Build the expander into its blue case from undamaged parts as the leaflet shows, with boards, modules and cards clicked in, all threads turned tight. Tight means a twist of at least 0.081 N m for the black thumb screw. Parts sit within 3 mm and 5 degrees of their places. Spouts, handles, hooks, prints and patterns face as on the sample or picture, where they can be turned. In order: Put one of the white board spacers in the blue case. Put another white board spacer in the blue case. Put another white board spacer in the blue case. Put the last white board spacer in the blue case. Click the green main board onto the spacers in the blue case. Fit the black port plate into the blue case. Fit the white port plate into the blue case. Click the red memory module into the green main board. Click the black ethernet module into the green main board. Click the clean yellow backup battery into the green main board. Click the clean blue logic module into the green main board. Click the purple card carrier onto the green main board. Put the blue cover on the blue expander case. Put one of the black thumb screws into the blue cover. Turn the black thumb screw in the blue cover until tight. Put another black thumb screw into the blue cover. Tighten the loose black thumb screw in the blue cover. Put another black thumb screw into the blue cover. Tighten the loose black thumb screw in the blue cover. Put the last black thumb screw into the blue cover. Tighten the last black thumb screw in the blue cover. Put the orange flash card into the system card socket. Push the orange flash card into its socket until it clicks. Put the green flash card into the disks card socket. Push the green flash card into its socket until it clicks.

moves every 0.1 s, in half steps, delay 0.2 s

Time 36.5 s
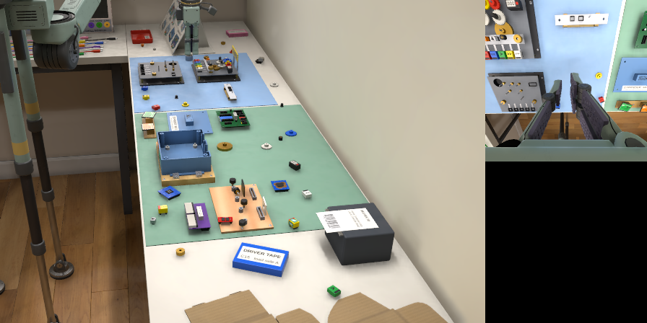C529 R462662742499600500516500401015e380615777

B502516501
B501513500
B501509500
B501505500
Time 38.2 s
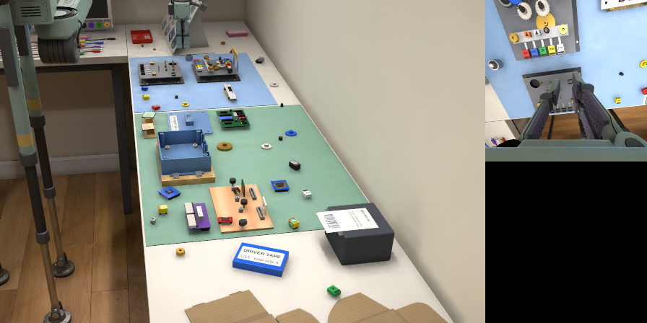C529 R450668776500600500500500400021e361625791

R451526607501520502500e450506497
R452526609503520500500e454492492
R452524609502520499500e462508496
R450524610500520500500
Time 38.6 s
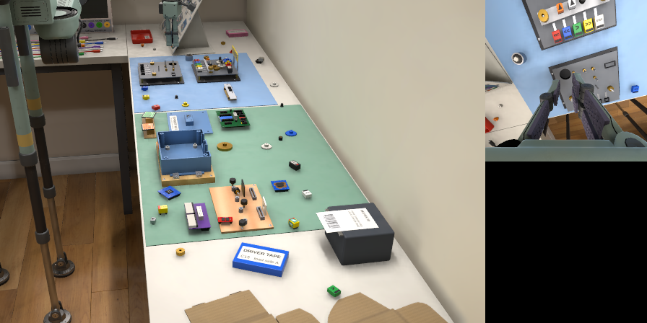C529 R439674799500600499485499401021e350628791

R451526607501520502500
R451526607503520500500
R454524605502520499500
R452524606502520499500
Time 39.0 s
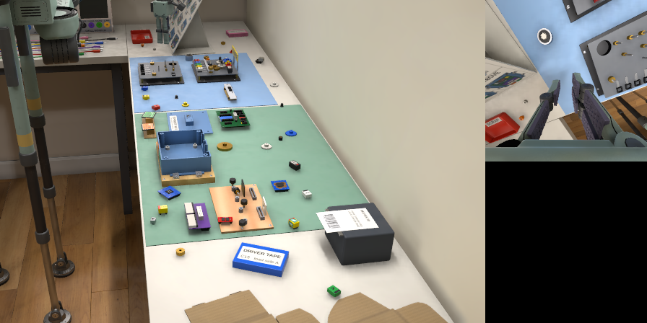C529 R428680823500600499471499404021e345633791

R454526605503520500500
R454526602503520500500
R467524580503516500500
R478520551503510500500
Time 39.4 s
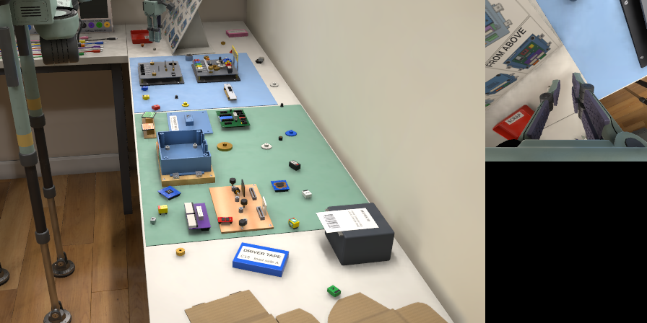C529 R418685846500600499457499410021e348637792

R492510523
hold
R503500500500500500500
hold
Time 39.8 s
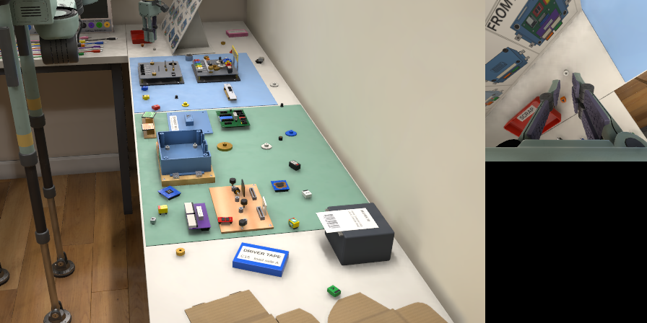C529 R413689856500600500451500413021e350639793

hold
hold
R505522496
R508544494
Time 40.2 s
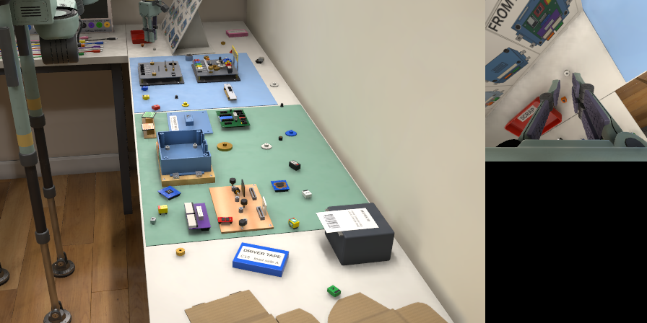C529 R414689856500600500451500413021e350639793

R505544496
R502530499
R499514498
R500506500
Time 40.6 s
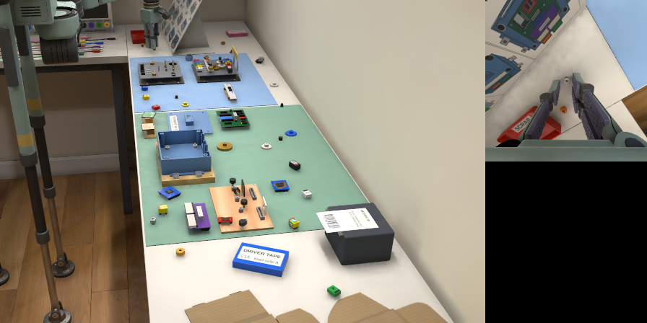C529 R414697855500600500451500413021e349643793

hold
R500500500500500500488
hold
R500498500
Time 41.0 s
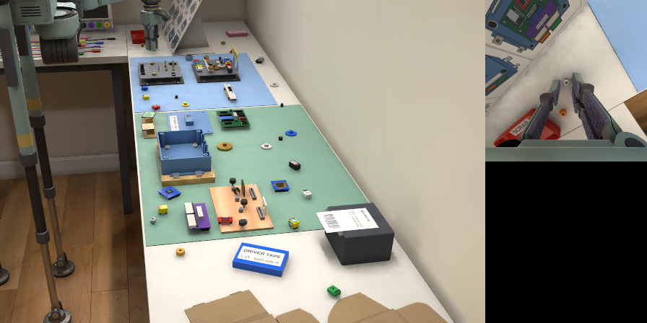C529 R414698855500600500451500413021e349643793

hold
hold
hold
R500482500500500500497
R500460500
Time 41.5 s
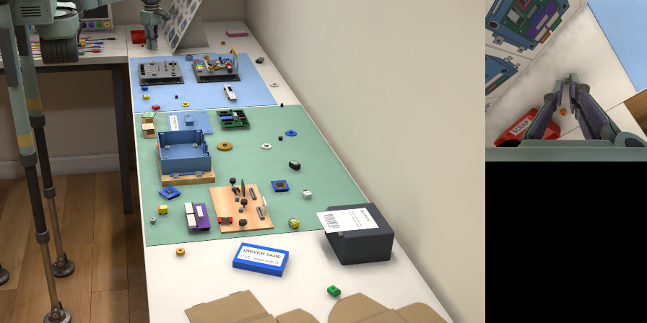C529 R414697855500600500451500413011e349643793

R500434500
R500416500
R500396500
R500388500
